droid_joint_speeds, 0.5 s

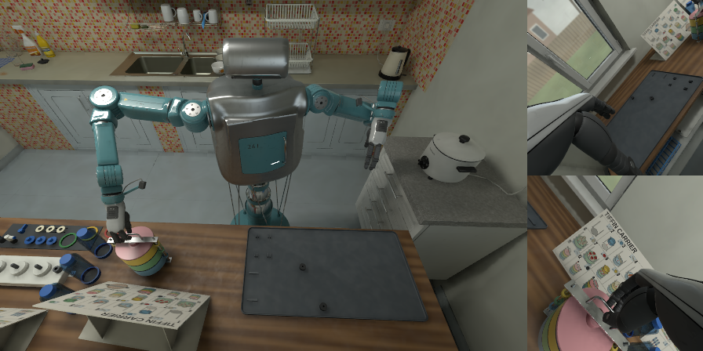R joints 66 115 -85 119 69 -34 27, 317 -549 233, -2 -6 -100, 99 -17 -1, 8, tips 15 34 124, 22 58 125, 4 57 126. L joints 15 67 32 136 94 -101 13, 319 340 401, 0 0 -100, -88 48 0, 96, tips 15 12 123, 21 -106 124, 4 -106 125. Torso joints 390. Base. Camera 834 -185 991, -65 17 -74, 26 97 0

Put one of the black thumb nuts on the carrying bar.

[0.00, 0.03, 0.08, 0.02, 0.09, -0.06, -0.06, 0.82, 0.000, -0.002, 0.000, 0.000, 0.004, 0.000, 0.000, 0.006, -0.002, 0.00, 0.00, 0.00, 0.00, 0.00, 0.00, 0.00, 0.00, 0.000, 0.000, 0.000, 0.000, 0.000, 0.000, 0.000, 0.000, 0.000, 0.000, 0.000, 0.000, 0.000]
